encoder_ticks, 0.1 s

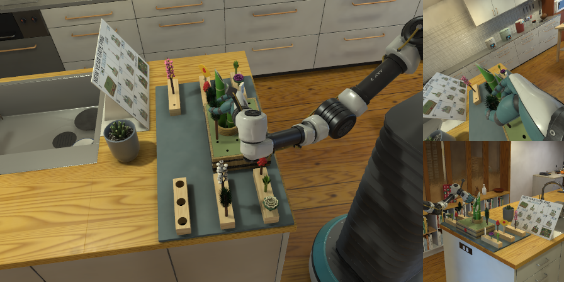R joints 52 2 54 -68 -107 151, 565 -432 259, 40 -77 -50, -89 -46 0, 21, tips 15 22 124, 14 71 125, 7 45 62, -10 43 56, -22 42 51. Torso joints 448. Base. Camera 994 333 1054, -31 -60 -74, -85 52 -6
2641,2076,2657,1274,834,3765,21,15,22,124,14,71,125,7,45,62,-10,43,56,-22,42,51,448,0,0,2048

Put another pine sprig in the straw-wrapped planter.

2629,2077,2655,1279,840,3779,6,15,36,121,16,57,122,7,45,63,-10,42,56,-22,42,50,448,0,0,2048
